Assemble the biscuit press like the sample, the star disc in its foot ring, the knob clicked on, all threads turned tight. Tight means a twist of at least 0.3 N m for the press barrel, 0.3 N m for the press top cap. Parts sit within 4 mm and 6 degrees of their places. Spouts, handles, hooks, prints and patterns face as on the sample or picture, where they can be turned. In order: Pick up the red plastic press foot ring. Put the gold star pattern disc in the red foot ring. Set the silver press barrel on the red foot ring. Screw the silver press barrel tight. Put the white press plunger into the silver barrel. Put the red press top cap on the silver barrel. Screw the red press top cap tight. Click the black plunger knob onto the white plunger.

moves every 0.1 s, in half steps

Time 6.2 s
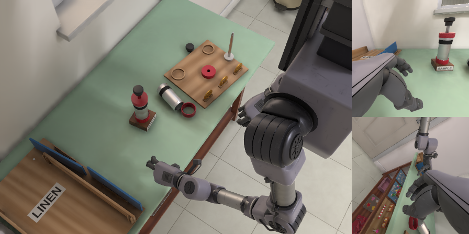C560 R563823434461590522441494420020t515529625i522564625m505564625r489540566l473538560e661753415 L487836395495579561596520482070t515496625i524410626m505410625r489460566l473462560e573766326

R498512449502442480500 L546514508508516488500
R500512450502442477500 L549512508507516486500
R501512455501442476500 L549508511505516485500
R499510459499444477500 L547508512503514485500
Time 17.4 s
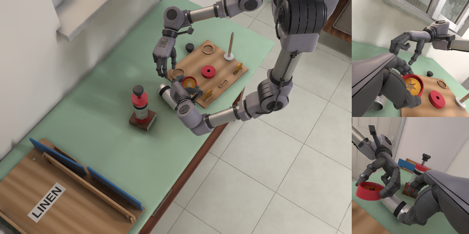C560 R489825495510590458445470422060t515509625i524584626m505585625r489540566l473537559e570770545 L511827480546556569581505442054t515489624i523421625m505419625r488457556l472460550e579771428

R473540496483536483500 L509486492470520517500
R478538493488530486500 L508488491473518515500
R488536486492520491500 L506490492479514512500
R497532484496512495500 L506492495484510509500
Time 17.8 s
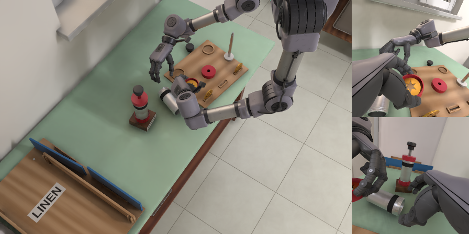C560 R484833493509584447427470439063t515507625i524586626m505586625r489540566l473537559e567770543 L513825478545574550573501431054t515489624i523421625m505419625r488457556l472460550e582771428

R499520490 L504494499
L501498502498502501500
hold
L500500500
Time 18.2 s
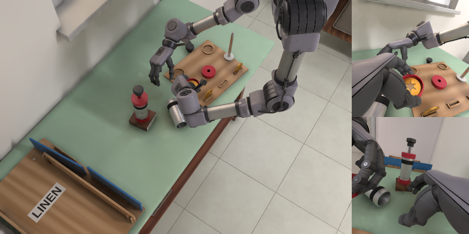C560 R484836492508584447425470441063t515507625i524586626m505586625r489540566l473537559e567770542 L513824477545576546571500430054t515489624i523421625m505419625r488457556l472460550e583771428

hold
B500502500
B500510500
B500525500
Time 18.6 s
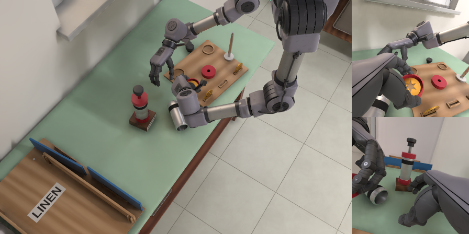C560 R484836491508584447425470441063t515507625i524586626m505586625r489540566l473537559e567770540 L513824477545576546571501430054t515489624i523421625m505419625r488457556l472460550e583771426

B500539500
B500545501
B500540501
L500500503500500500500t505463491 B500526500
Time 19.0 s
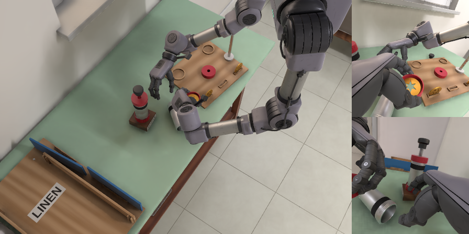C560 R485836472508584447425470441063t515507625i524586626m505586625r489540566l473537559e567770524 L514824458545576546571500430054t515489624i523421625m505419625r488457556l472460550e583771410

L500500506
hold
hold
hold
